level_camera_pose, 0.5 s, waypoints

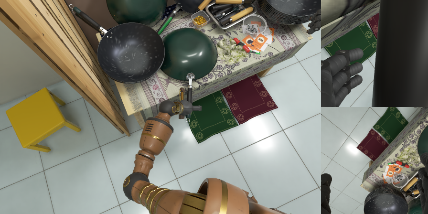R 477 515 383, 0 100 0, -93 0 37, 126, tips 0 -75 145, 23 74 147, 0 74 147, -23 74 147. L 136 1072 350, 60 75 27, 80 -53 -29, 34, tips 0 26 145, 23 -25 147, 0 -25 147, -23 -25 147. Camera 1495, -4 95 31, 100 4 0
R619629346500600500407500537126t500500500i500500500m500500500r500500500 L534768337560575527580447471034t500500500i500500500m500500500r500500500

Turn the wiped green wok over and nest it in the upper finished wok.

L534768337560575527580447471000t500435485i500514508m500514508r500514508
